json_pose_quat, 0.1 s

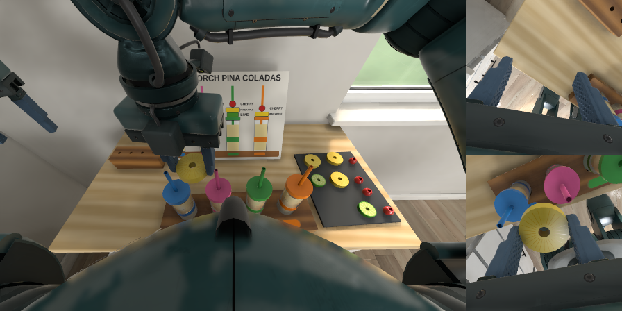R 263 70 259, 1 0 -100, -10 -100 0, 51. L 339 412 269, -1 0 -100, 42 -91 0, 71. Base. Head 0 50. Camera 106 0 471, 64 0 -77, 0 -100 0
{"right": {"position": [0.263, 0.070, 0.259], "rotation": [0.001, 0.999, -0.049, 0.003], "gripper": 0.051}, "left": {"position": [0.339, 0.412, 0.269], "rotation": [0.002, -0.976, -0.216, 0.003], "gripper": 0.071}, "base": [0.000, 0.000, 0.000], "head": [0.002, 0.872]}

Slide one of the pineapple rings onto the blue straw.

{"right": {"position": [0.266, 0.090, 0.257], "gripper": 0.045}}
